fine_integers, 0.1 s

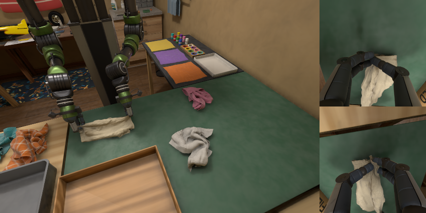R 443 -164 44, 0 0 -100, -100 5 0, 0, tips 0 -5 139, 12 8 143, -12 9 143. L 440 82 45, 1 0 -100, 100 7 1, 0, tips 0 3 138, 12 -5 141, -12 -8 143. Base. Camera 986 84 600, -69 21 -70, 32 95 -4
44281,-16366,4374,21684,-22708,42,0,0,-546,13928,1152,813,14287,-1152,859,14285,44023,8186,4511,21449,22901,56,0,0,323,13800,1152,-531,14143,-1151,-820,14263,0,0,0

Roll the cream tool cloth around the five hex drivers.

45672,-16569,5109,21676,-22697,35,3198,0,-2746,14728,1151,2413,14787,-1151,2359,14785,45612,8487,5250,21454,22911,64,0,0,823,14300,1151,-931,14443,-1152,-920,14463,-2,-26,0
